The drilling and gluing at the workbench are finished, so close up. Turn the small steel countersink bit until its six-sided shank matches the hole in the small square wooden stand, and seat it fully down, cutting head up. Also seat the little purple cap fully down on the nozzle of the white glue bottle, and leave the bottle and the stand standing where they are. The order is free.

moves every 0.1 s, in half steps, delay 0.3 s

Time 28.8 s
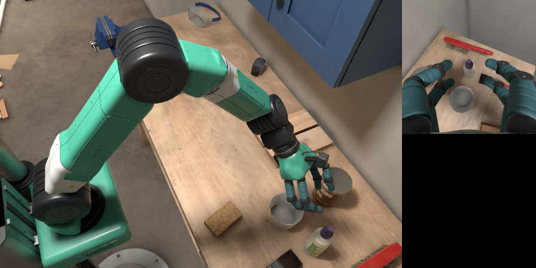C553 R572674334556570456438500421053t518465646i518535647m482534646r482466646e482580347

hold
hold
hold
hold
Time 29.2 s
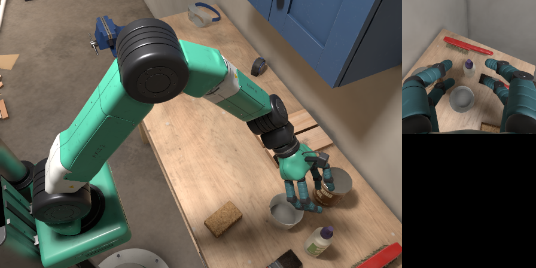C553 R572674334556570456438500421053t518465646i518535647m482534646r482466646e482580347

done
